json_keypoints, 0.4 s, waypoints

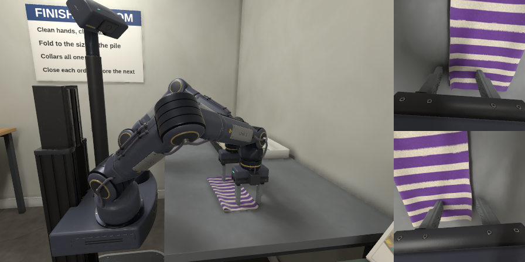R 494 -215 14, 1 0 -100, 100 1 1, 62. L 493 -40 14, 2 0 -100, -100 0 -2, 62. Base. Camera 221 -826 401, 15 96 -22, 99 -15 1
{"right": {"points": [492.8, -215.1, 134.4, 453.3, -215.4, 13.9, 535.1, -214.8, 14.9]}, "left": {"points": [491.4, -40.2, 134.4, 452.1, -39.7, 13.8, 534.3, -39.8, 15.1]}, "base": [0.0, 0.0, 0.000]}

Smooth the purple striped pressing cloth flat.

{"right": {"points": [493.0, -215.4, 139.4, 453.5, -215.3, 19.0, 535.2, -215.4, 19.9]}, "left": {"points": [492.5, -39.1, 138.6, 453.1, -39.0, 18.1, 535.2, -39.1, 19.2]}, "base": [0.0, 0.1, 0.000]}
